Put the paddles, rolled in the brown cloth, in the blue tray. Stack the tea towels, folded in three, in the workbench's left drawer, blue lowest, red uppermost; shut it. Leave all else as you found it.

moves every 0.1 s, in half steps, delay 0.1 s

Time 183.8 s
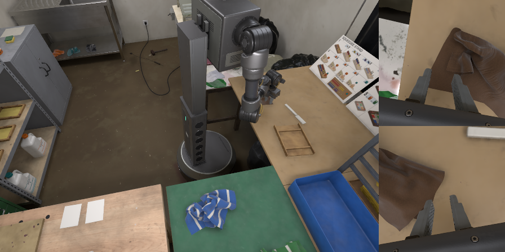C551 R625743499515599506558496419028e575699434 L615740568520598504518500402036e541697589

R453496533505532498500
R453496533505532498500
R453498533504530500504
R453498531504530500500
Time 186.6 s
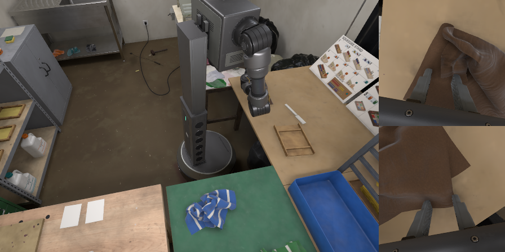C551 R601753516515599496472500404035e588698444 L619752562515599503518500402035e541698567

R505508504502500501490 L503500499500500500492
R505508504 L503500499
R503508503500500500490 L501500498500500500492
R503508503501500498490 L501500496
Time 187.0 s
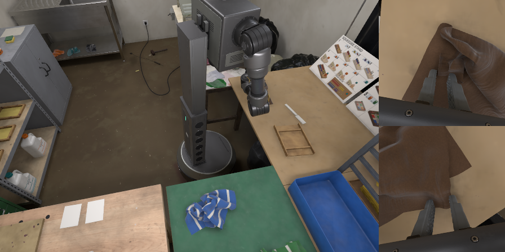C551 R601753517514599496472500404026e587699445 L619752562515599503518500402020e542698567

R503506503501500498490 L501500496500500500494
R503508503500500500492 L503500499500500500494
R502508505502500501492 L503500499
L500500500500500500495
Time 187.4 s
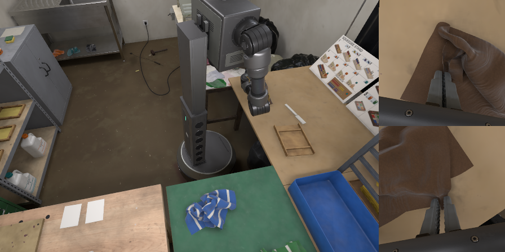C551 R602753518515599496471500404008e588699446 L619752561515599503518500402002e542698566

L500500500
hold
hold
hold
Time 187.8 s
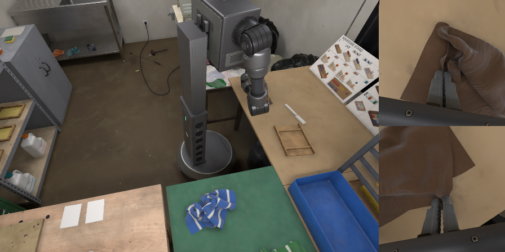C551 R602753518514599497471501404006e587699446 L619752561515599503518500402001e542698566

hold
hold
hold
hold
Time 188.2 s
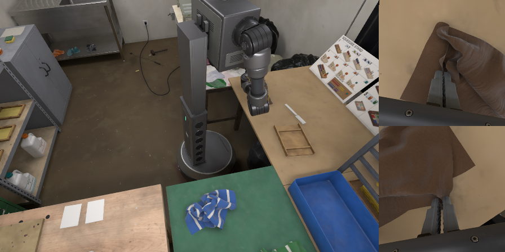C551 R602753518514599497471501404006e587699446 L619752561515599503518500402001e542698567

hold
hold
hold
hold
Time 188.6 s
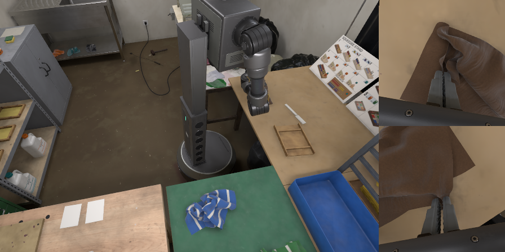C551 R602753518514599497471501404006e587699446 L619752561515599503518500402001e542698567

hold
hold
hold
hold
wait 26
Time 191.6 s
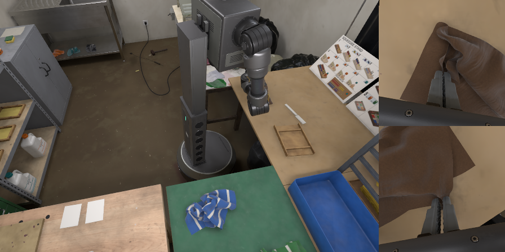C551 R602753518514599497471501404006e587699446 L619752561515599503518500402001e542698567

hold
R502504501
R502498501 L502500501
R505486498500500500495 L503488503
R510474495 L504476506
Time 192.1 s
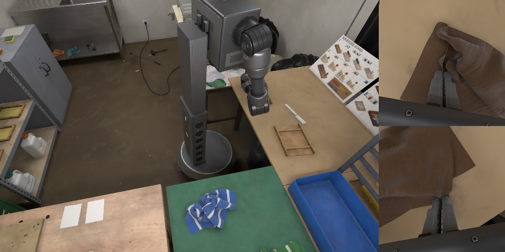C551 R602753518514599497471501404004e588699446 L620752561515599503518500402001e542698567

R512468496e532490500 L504472506
R512470496e532490502 L504474506
R507482498e517496500 L503484503
R503494499e504500500
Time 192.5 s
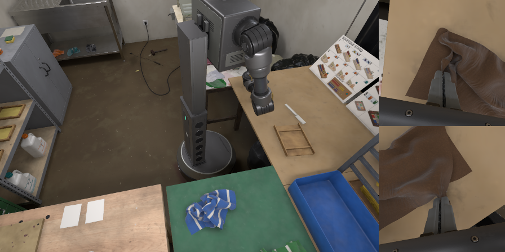C551 R605746518515599497472501404001e594697446 L621746563515599503518501402001e545697575

hold
hold
hold
hold
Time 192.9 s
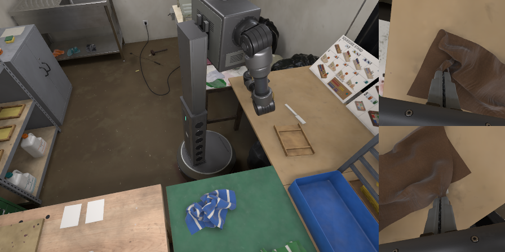C551 R605746517515599497471501404001e594697446 L621746562515599503518500402001e545697575

hold
Le492502499
Le483504500
Le478506500
Le477506499
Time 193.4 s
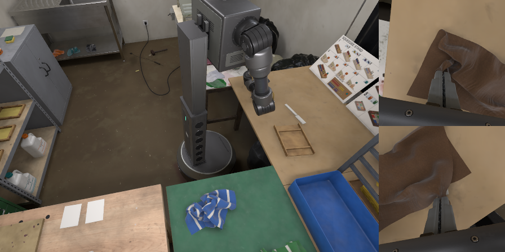C551 R605746517514599497472501404001e594697446 L621746562515599503518501402001e544698575

Le477506498
Le480504496
Le483504495
hold
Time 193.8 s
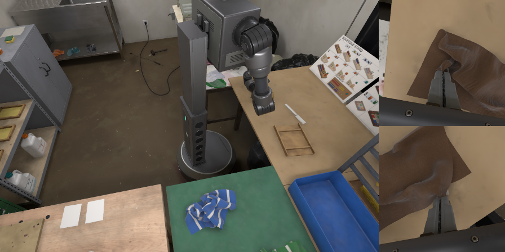C551 R605746517514599497471501404001e594697446 L621746562515599503518501402001e539699575

Le488504493
hold
Le491502490
R508494497499496497500 L504494501499500497500
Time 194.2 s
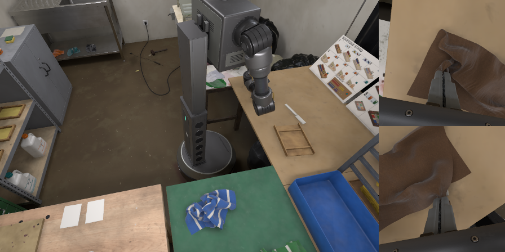C551 R605746517514599497471501404001e594697446 L621746562515599503518501402001e537699575

R526480493497488492500 L509484506500500494500
R540470490498482489500 L512476507503500488500
R547468488498480489500 L516474508503500486500
R546466488497482486500 L515474510501500487500
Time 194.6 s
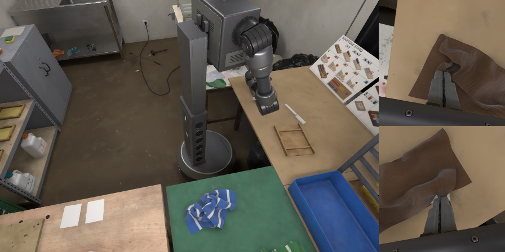C551 R611742516521598497481501402001e602694443 L623742564521598505518501402001e536700577

R543466489497482486500 L513474510501500487500
R551470490498480489500 L518474509503500488500
R559476491498482493500 L530478512503500493500
R568480492500482496500 L539482515501500496500
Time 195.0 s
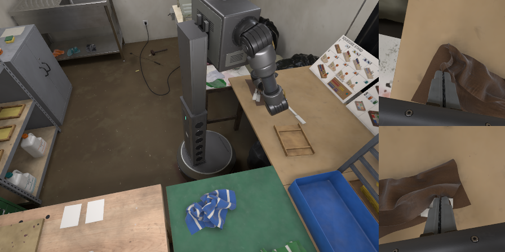C551 R622735513530595499496500400001e608691439 L627737566529595506518500402001e537699579

R569482493501482496500 L541482516500502496500
R571482494500484494500 L541480516500500494500
R571480494500484494500 L539480515
R568488496500484496500 L543488517501500496500
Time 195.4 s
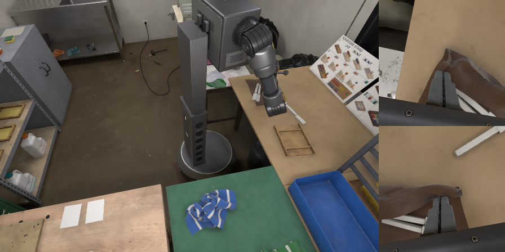C551 R637730512533594503508501400001e605692438 L636733569533594506518500402001e544698578

R568508503 L552504516
R569522505499494497500 L557514514
R571528506 L561518515
R571528504501496498500 L561518515e552478503
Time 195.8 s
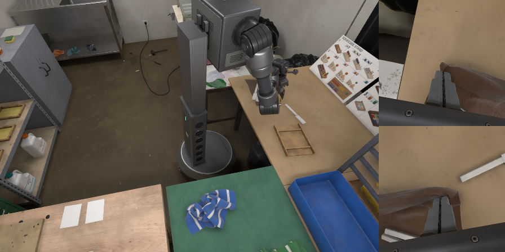C551 R652733512533594506516500401001e598696446 L647734573533594507518500402001e554694576

R569526505501496498500 L559518514
R560528506501496498500 L552520514
R545528505 L539524509
R533530502 L532528506
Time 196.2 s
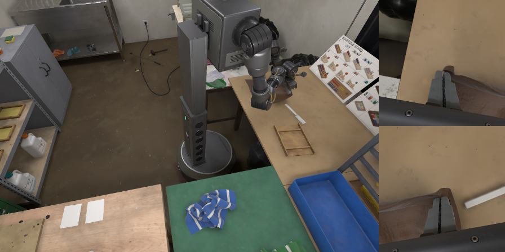C551 R666739513533594507519501402001e593697458 L659738576533594507518500402001e564689577

R529530503 L528528505
R528530505 L529528507
R528528505 L529530507
R529530503 L529530507
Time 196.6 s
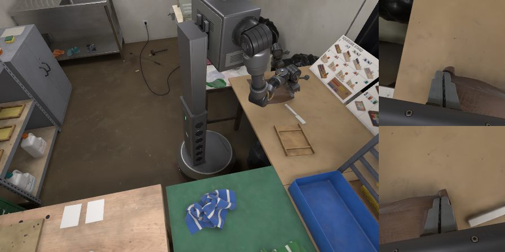C551 R671745514534594507518501402001e593696463 L665744577533594507518500402001e569686577

R529530503 L529528507
R523522502 L524522505
R510510502 L512512503
L502502501
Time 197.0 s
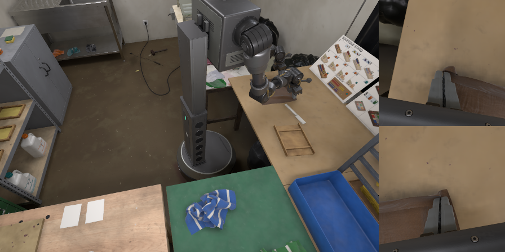C551 R677751514534594507518501402001e595695468 L671750578533594507518500402001e577681577

hold
hold
hold
R503502499500500500523 L500504500
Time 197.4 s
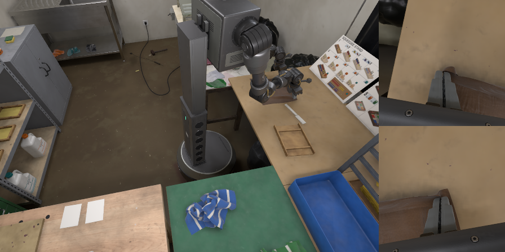C551 R678751514534594507518501402001e595695468 L671750578534594507518500402001e577680577

L500506500
L500506500
R499496502 L500504500
R502486501
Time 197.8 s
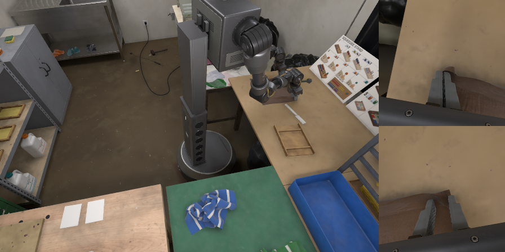C551 R678751514534594507518501402024e595695469 L671752578534594507518501402001e578680576

R504476500
R504472500
R501472503497498501504
R477482510494488504500
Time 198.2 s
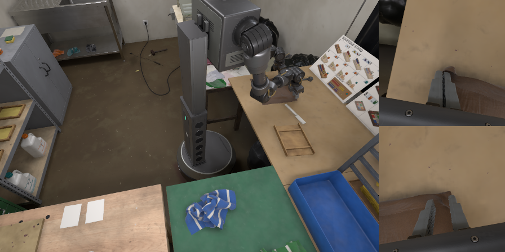C551 R679747514534594507518501402024e596694468 L671752578534594507518500402001e578680576

R453494516493476506509
R440500517493472508500
R437498518490472509504
R437500518490470509500
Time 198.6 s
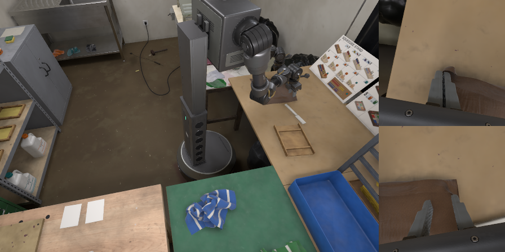C551 R669744518528596507535497406037e594696464 L671752578534594507518500402001e578680576

R439500519490470509504
R439498519490470509500
R440498517490472509503
R440500517490472509500
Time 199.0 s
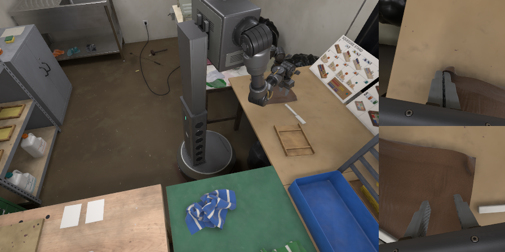C551 R657744521522597505553493416041e592697463 L671752578534594507518500402001e578680576

R441500520490470509503
R446502522492470510500
R451504526492472510503
R453506527490472509500
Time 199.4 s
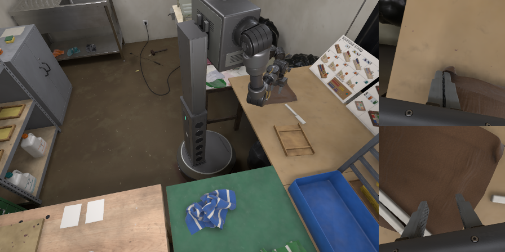C551 R643744526514599502573491432050e589697464 L671752578534594507518501402001e578680576

R453506527490470509500
R453508527490470509500
R453506527490470509506
R456504526490470509500
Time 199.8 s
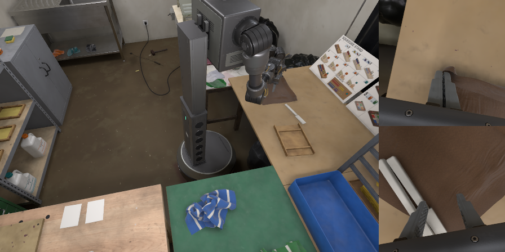C551 R634746531508600497585491448050e588697468 L671752578534594507518500402001e578680576

R458506524491472507500
R472504517496482505500
hold
hold
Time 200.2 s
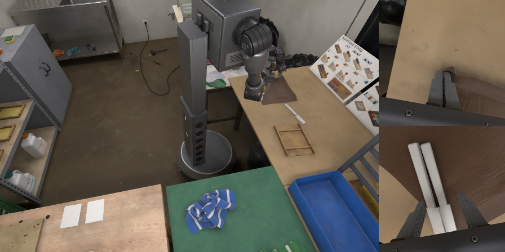C551 R626747536504600492594493466056e586696472 L671752578534594507518500402001e578680576

hold
R494512504
R488522508
R489520506
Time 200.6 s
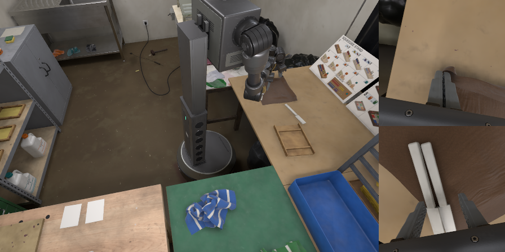C551 R625748536504600493594494466056e586696472 L671752578534594507518501402001e578680576

R495516502
R500514500
R501512498
R500506500
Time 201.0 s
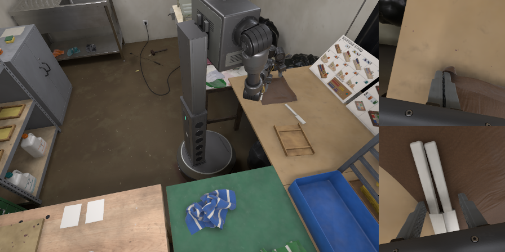C551 R624752537504600493594494466056e585696473 L671752578534594507518500402001e578680576

hold
hold
R500500500500500500497
hold
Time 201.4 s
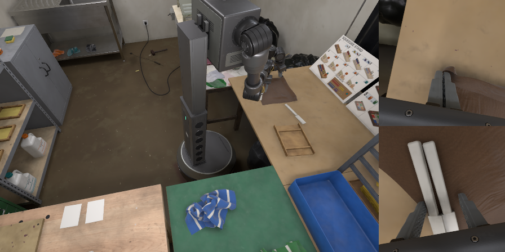C551 R624753537504600493594494466056e585696473 L671752578534594507518500402001e578680576

hold
R500500500500500500497
hold
R500500500500500500497
